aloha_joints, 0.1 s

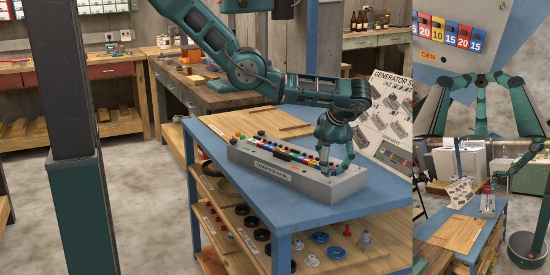R joints 18 35 46 41 -99 63, 533 -59 104, 3 9 -100, 14 -99 -8, 20, tips 0 -18 152, 16 9 152, -17 10 152. Torso joints 828. Base. Camera -8 -963 576, 20 92 -34, 97 -24 -6
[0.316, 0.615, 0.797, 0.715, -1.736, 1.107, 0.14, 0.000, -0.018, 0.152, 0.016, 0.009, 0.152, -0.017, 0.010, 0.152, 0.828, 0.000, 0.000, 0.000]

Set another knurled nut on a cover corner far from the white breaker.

[0.316, 0.620, 0.775, 0.711, -1.717, 1.094, 0.04, 0.000, -0.004, 0.145, -0.003, -0.001, 0.142, 0.003, -0.002, 0.140, 0.828, 0.000, 0.000, 0.000]
